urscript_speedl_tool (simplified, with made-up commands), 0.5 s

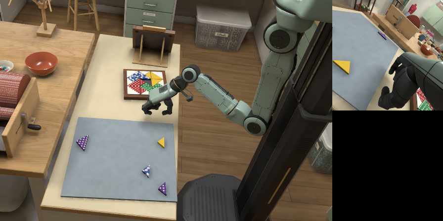R 99 1113 1154, 0 100 1, -99 0 -11, 27, tips 22 25 129, 22 89 131, 8 53 89, -13 49 79. Base. Camera 1169, 9 68 73, 99 -13 0

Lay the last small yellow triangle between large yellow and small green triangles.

speedl(in_tool([0.181, -0.017, 0.019, 0.01, 0.00, -1.24]), a=5)
rq_move(196)
set_thumb([0.000, 0.000, 0.000])
set_index([0.000, 0.000, 0.000])
set_middle([0.000, 0.000, 0.000])
set_ring([0.000, 0.000, 0.000])
set_base([0.000, 0.000, 0.000])
